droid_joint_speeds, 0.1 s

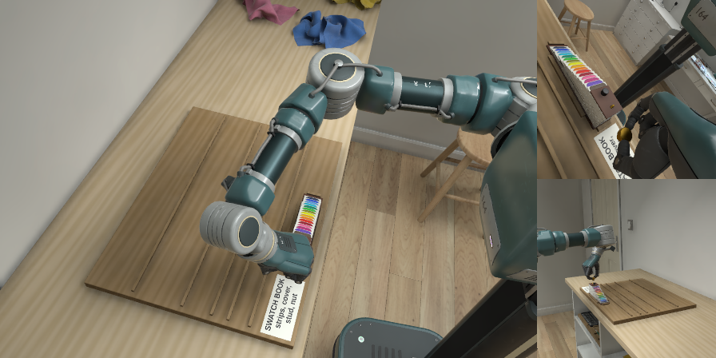R joints 92 0 -104 73 124 -103 -131, 429 88 84, -1 -1 -100, -92 -40 1, 8, tips 18 30 107, 19 62 109, 6 45 63, -10 43 55, -22 42 51. Torso joints 699. Base. Camera 442 506 815, 6 -65 -75, -98 -17 7

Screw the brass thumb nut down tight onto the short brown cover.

[0.24, 0.02, -0.06, 0.40, -0.16, -0.27, -0.79, 1.00, 0.000, 0.000, 0.000, 0.000, 0.000, 0.000, 0.000, 0.000, 0.000, 0.000, 0.000, 0.000, 0.000, 0.000, 0.000, -0.043, 0.000, 0.000, 0.00]
